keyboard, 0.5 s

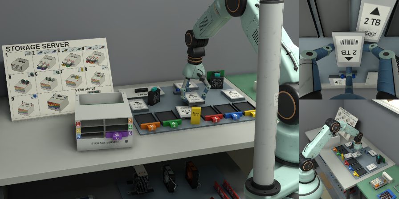R 196 711 1559, -1 100 0, -97 -1 23, 76, tips 0 -47 146, 39 23 146, -40 23 146. Base. Camera 763, 1 43 90, 100 -2 0

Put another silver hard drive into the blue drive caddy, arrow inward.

> d108 f5 s40 x15
